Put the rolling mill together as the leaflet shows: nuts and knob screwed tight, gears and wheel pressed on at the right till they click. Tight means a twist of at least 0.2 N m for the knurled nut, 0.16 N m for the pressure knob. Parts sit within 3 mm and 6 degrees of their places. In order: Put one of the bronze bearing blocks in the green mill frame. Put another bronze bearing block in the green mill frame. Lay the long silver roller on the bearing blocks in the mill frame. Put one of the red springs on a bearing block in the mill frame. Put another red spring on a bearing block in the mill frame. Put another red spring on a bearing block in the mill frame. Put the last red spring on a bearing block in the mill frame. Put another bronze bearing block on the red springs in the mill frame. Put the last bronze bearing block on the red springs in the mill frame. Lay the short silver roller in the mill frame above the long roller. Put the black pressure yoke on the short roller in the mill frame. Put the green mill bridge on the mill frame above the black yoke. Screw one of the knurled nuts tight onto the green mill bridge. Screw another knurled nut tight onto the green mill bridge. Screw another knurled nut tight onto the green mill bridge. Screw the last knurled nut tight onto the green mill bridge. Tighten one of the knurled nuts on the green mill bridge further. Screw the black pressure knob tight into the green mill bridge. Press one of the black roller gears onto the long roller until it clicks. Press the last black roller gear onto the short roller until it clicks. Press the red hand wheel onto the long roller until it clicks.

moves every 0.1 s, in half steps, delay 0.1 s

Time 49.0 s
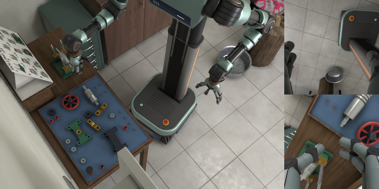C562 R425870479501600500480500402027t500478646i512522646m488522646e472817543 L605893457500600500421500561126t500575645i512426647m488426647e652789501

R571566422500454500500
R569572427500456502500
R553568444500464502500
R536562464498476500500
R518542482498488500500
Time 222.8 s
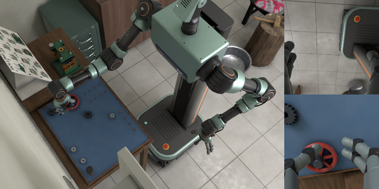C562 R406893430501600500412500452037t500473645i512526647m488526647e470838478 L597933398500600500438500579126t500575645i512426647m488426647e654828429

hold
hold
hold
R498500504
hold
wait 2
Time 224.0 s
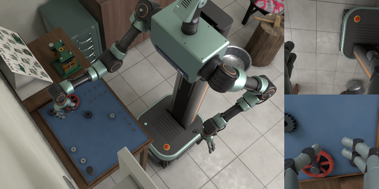C562 R408893419500600500415500447037t500473645i512526647m488526647e469838470 L602933400500600500433500574126t500575645i512426647m488426647e656828435

B508499566
B508500569
B507500570
B507499566
B506499559
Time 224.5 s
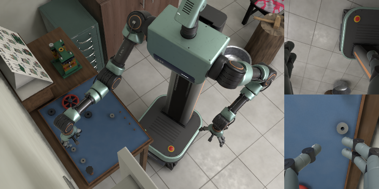C562 R424894378500600500432500427037t500473645i512526647m488526647e469837443 L616933409500600500416500555126t500575645i512426647m488426647e660828456

B505499546
B504500533
B502500517
hold
hold
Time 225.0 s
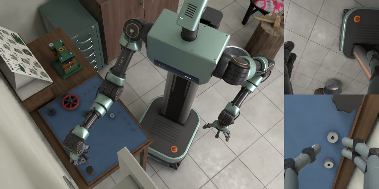C562 R433894362500600500439500420037t500473645i512526647m488526647e472838432 L621933413500600500411500546126t500575645i512426647m488426647e660828465

R502514500 B500500500
R504530498
R504538498
R502538498
R500532500
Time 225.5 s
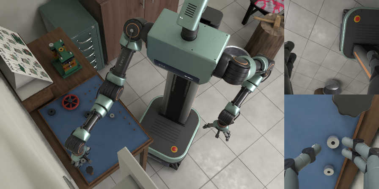C562 R434901362501600500439501420037t500473645i512526647m488526647e472837431 L621933413500600500411500546126t500575645i512426647m488426647e660828465

R500522502
hold
hold
R500498502t500504500i500496500m500495500
Rt500510500i500495500
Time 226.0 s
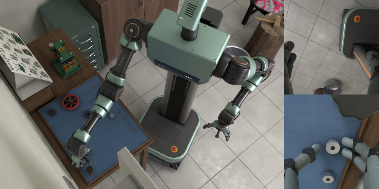C562 R434904362500600500439500420037t500473645i512526647m488526647e472837431 L621933413500600500411500546126t500575645i512426647m488426647e660828465

Rt500505500i500495500m500494500
Rt500505500i500495500m500494500
Rt500503500i500495500m500494500
Rt500501500i500498500m500499500
Rt500506499i500496499m500496499
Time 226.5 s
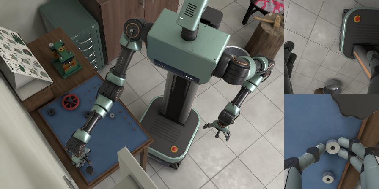C562 R434904362500600500439500420021t500481646i512519647m488518647e472837431 L621933413500600500411500546126t500575645i512426647m488426647e660828465

Rt500510496i500493497m500493497
Rt500507497i500495498m500494498
Rt500507497i500494498m500494498
Rm500494498
Rt500507498
Ri500494498
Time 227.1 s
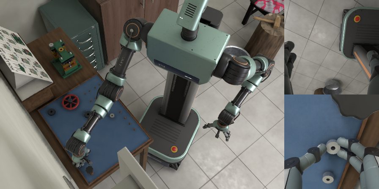C562 R434904362500600500439500420017t500483645i512518646m488517646e472837431 L621933413500600500411500546126t500575645i512426647m488426647e660828465

Rm500493498
hold
R502498502
hold
hold
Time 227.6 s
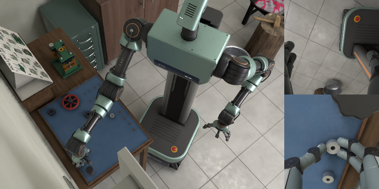C562 R434904362500600500439500420017t500483645i512518646m488517646e472837431 L621933413500600500411500546126t500575645i512426647m488426647e660828465

R502496500
hold
hold
R500484502
R497468506498496500500
R492454517498480502500
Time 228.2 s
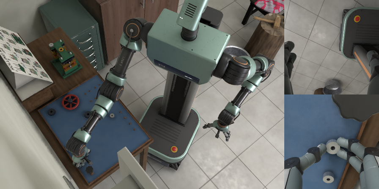C562 R434903362500600500439500420017t500483645i512518646m488516646e472837431 L621933413500600500411500546126t500575645i512426647m488426647e660828465

R486444533495460506500
R476442550495436509500
R471446563495416511500
R466450569497406510500
R464452570501404510500
